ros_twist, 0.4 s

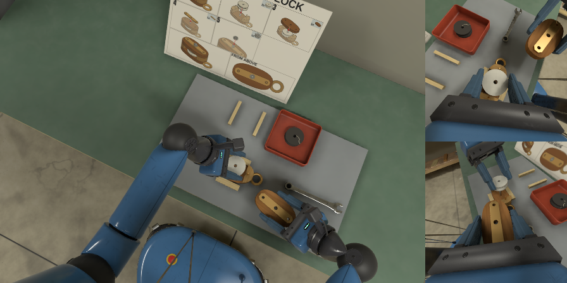R 393 -68 119, 21 78 -59, 97 -26 0, 62. L 451 59 101, 18 -59 -79, -96 -28 0, 53. Base. Camera 279 55 950, 23 10 -97, 44 -90 1

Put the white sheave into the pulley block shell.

right_twist: {linear: {x: 0.000, y: 0.000, z: 0.000}, angular: {x: 0.00, y: 0.00, z: 0.00}}
right_gripper: {position: 0.052}
left_twist: {linear: {x: -0.001, y: 0.000, z: -0.006}, angular: {x: 0.00, y: -0.01, z: 0.01}}
left_gripper: {position: 0.043}
cmd_vel: {linear: {x: 0.000, y: 0.000}, angular: {z: 0.000}}
